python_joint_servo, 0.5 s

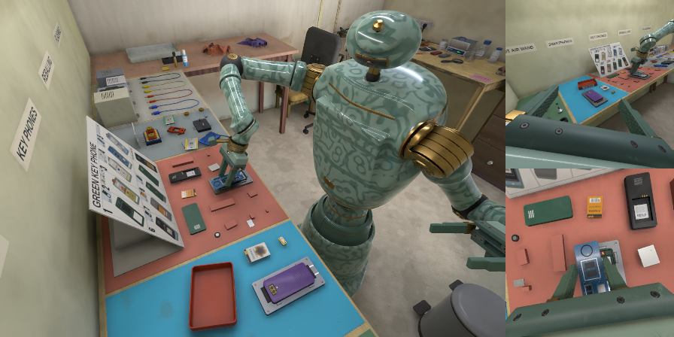R joints 111 40 -112 121 -139 83 63, 505 -155 51, 40 1 -92, 1 -100 0, 46. L joints -31 10 88 136 -74 97 -105, 218 402 209, 86 -51 -7, -49 -77 -40, 110. Torso joints 264. Base. Camera 719 467 675, -35 -66 -66, -89 46 0
right.servo_j([1.944, 0.700, -1.950, 2.105, -2.424, 1.442, 1.092])
right.gripper.move(0.046)
left.servo_j([-0.544, 0.170, 1.535, 2.375, -1.300, 1.693, -1.830])
left.gripper.move(0.110)
torso.move(0.264)
base.move(0.000, 0.000, 0.000)

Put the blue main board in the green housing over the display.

right.servo_j([1.949, 0.773, -1.997, 2.173, -2.445, 1.433, 1.125])
right.gripper.move(0.044)
left.servo_j([-0.544, 0.171, 1.538, 2.376, -1.298, 1.693, -1.827])
